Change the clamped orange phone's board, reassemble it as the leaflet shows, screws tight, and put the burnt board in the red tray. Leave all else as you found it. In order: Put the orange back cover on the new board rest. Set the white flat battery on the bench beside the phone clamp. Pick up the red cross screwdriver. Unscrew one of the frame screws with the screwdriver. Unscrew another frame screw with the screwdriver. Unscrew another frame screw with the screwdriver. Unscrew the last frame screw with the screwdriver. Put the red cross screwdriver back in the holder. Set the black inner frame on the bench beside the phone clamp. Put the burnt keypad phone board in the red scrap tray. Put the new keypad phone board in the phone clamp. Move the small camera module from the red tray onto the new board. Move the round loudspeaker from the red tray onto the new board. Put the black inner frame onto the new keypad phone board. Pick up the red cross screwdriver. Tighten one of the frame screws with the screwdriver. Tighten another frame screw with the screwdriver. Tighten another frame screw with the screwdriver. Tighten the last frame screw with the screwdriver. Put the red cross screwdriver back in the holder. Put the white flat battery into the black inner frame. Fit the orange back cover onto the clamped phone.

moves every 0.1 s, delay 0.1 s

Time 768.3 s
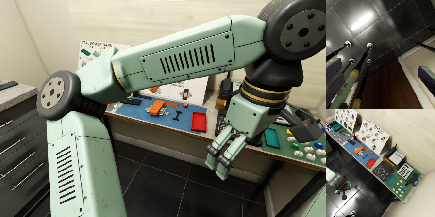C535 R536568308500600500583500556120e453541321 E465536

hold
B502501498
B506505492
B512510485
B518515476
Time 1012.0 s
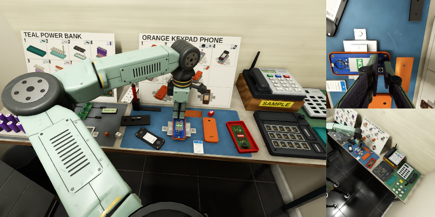C545 R513616362500600500510500599009e436555314 E504545

R500503500
hold
hold
hold
hold
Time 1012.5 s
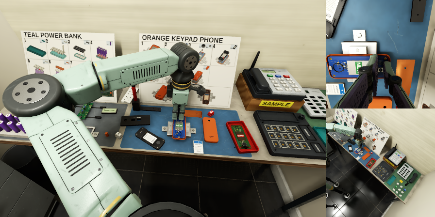C545 R513616362500600500510500600009e436555314 E504545

hold
R500501501
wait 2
R499501500
R499502500
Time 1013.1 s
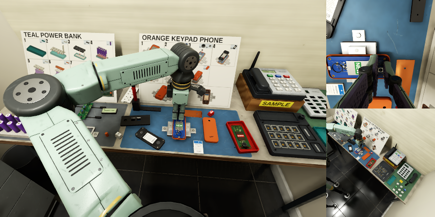C545 R513617362500600500510500600009e436555314 E504545

R500502500
R500502500
hold
hold
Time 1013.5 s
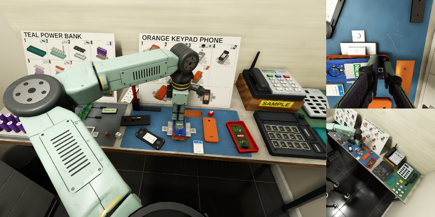C545 R512617363500600500510500600009e436556314 E504545

hold
R500501500
R500501499
hold
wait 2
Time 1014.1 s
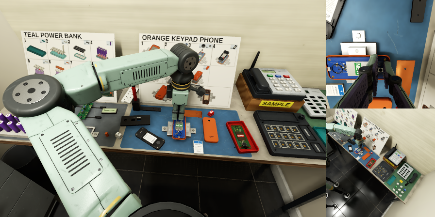C545 R512617362500600500510500600009e436556314 E504545

R500501500
hold
hold
R500501500500500500506
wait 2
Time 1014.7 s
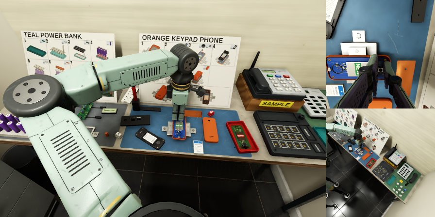C545 R512618362500600500510500600012e436556314 E504545

hold
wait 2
R501495500
R502488499500501500507
R509481496500506500500
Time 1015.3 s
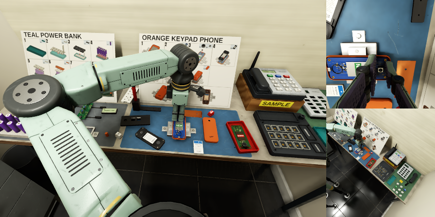C545 R513616362500600500510500599015e436555314 E504545

R518478491500512500500
R532481484500522500500
R542487479500530500500
R550494475499536500500
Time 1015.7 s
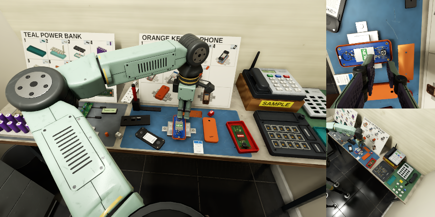C545 R520609359500600501527499596022e440552316 E504545

R555497474499538500500
R556500473500539500500
R555500473500539500500
R555501472500539500500
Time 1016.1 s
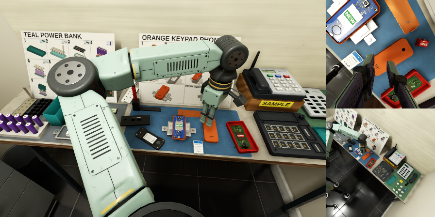C545 R541607348500600500572500569022e454553327 E504545

R555503473500538500500
R549508476500534499500
R543513479500530499500
R530520485500521499500
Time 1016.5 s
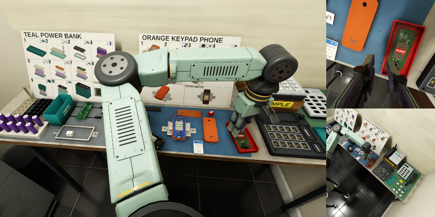C545 R564608336499600500598501522022e474555336 E504545

R517523491500512499500
R506520497500505499500
R502514499
R500506500500500500500
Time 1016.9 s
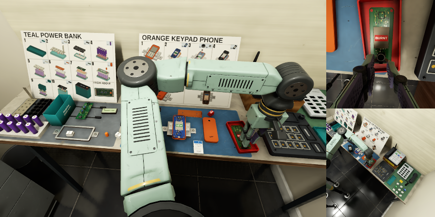C545 R572617332500600500600500500022e482559339 E504545

R500502500
hold
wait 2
R500501500
R500502500
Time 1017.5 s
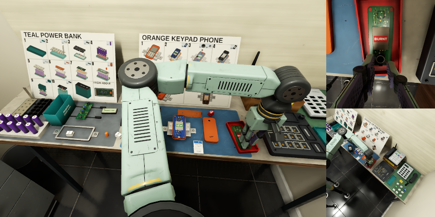C545 R572619332500600500600500500022e482560339 E504545

R499505500
R499508500
R500509500
R500507500
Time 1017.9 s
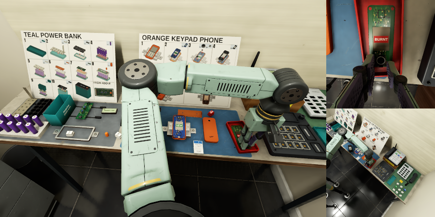C545 R572621332500600500600500500022e482562339 E504545

R500505500
R500503500
R500502500
hold
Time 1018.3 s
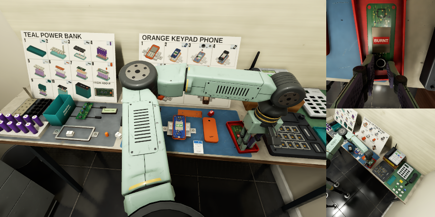C545 R572623332500600500600500500022e482562339 E504545

hold
hold
R500500500500500500492
hold
hold
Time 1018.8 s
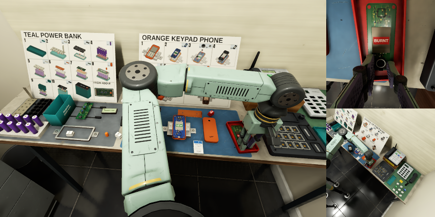C545 R572623332500600500600500500018e482562339 E504545

hold
R500500500
hold
R500500500500500500497
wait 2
R500498500
R500494500
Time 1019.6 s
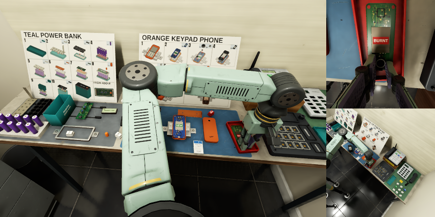C545 R572623332500600500600500500016e482562339 E504545

R500487500
R499480500
R494474501
R487472502
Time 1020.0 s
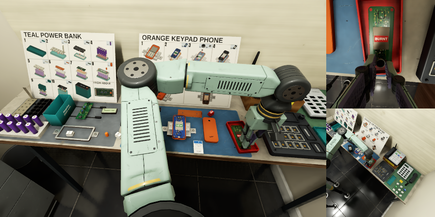C545 R571615332500600500600500500016e481559338 E504545

R473476504499501500500
R460483506499502500500
R448490507500503500500
R444495508500503500500
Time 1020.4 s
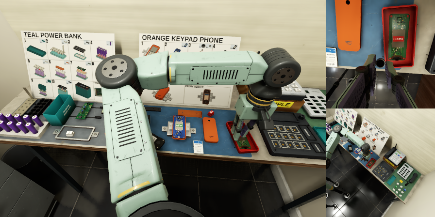C545 R556607334501600500600499497016e466557334 E504545

R442499508500503501500
R442500508
R442502507499502501500
R444504507499503501500e454498463
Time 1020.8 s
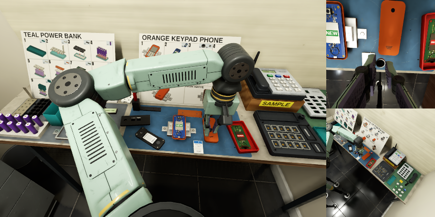C545 R532607338500600500600500494016e444561322 E504545

R449509507500503500500e461498463
R456514506500502501500e468506469
R471518504
R484518503
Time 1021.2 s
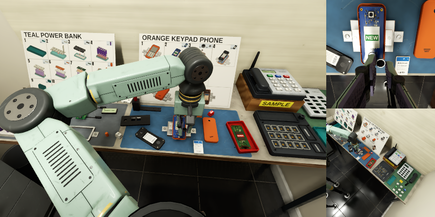C545 R515611340500600500600500491016e431562311 E504545

R494513501
R498508500
R500503500500501500500
hold
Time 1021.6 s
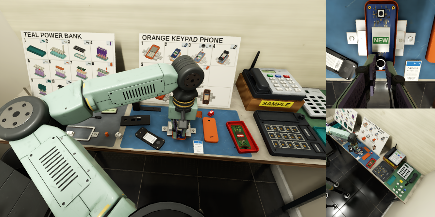C545 R512616341500600500600500491016e428565308 E504545

R500500500500500500500
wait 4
R500501500
hold
R500502500
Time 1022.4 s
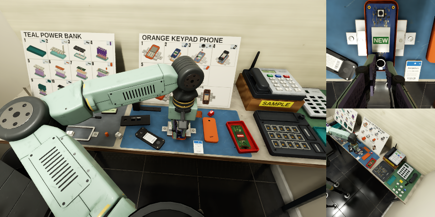C545 R512616341500600500600500490016e428565308 E504545

R500502500
R500502500
hold
R500501500
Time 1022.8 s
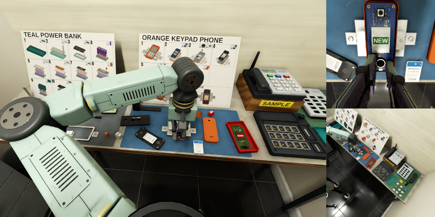C545 R512617341500600500600500490016e428566309 E504545

hold
hold
R500501500500500500507
hold
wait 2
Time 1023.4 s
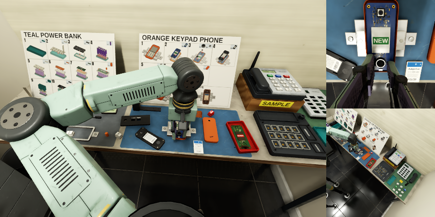C545 R512617341500600500600500490023e428566308 E504545

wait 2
R500495500
R499490500500499500534
R495485500500494500500
R489482501500488500500
